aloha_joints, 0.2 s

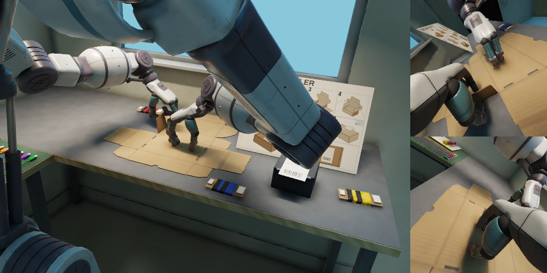R joints 46 31 -58 84 72 -57 -42, 631 -35 23, 0 -1 -100, 22 98 -1, 50, tips 22 20 153, 29 90 154, 6 92 154. L joints 54 16 -40 50 75 -76 -80, 763 98 32, 1 0 -100, 2 100 0, 17, tips 24 -31 134, 26 -82 135, 8 -54 93. Torso joints 566. Base. Camera -349 -413 575, 86 26 -44, 31 -95 5
[0.943, 0.284, -0.699, 0.879, 1.305, -1.327, -1.398, 0.14, 0.024, -0.031, 0.134, 0.026, -0.082, 0.135, 0.008, -0.054, 0.093, 0.806, 0.535, -1.011, 1.475, 1.256, -0.998, -0.739, 0.42, 0.022, 0.020, 0.153, 0.029, 0.090, 0.154, 0.006, 0.092, 0.154, 0.566, 0.000, 0.000, 0.000]

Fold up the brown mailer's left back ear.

[0.951, 0.281, -0.698, 0.872, 1.306, -1.328, -1.401, 0.10, 0.024, -0.034, 0.134, 0.027, -0.077, 0.136, 0.008, -0.054, 0.093, 0.796, 0.530, -1.010, 1.456, 1.262, -0.978, -0.768, 0.29, 0.021, 0.025, 0.153, 0.029, 0.091, 0.154, 0.006, 0.091, 0.154, 0.565, 0.000, 0.000, -0.001]
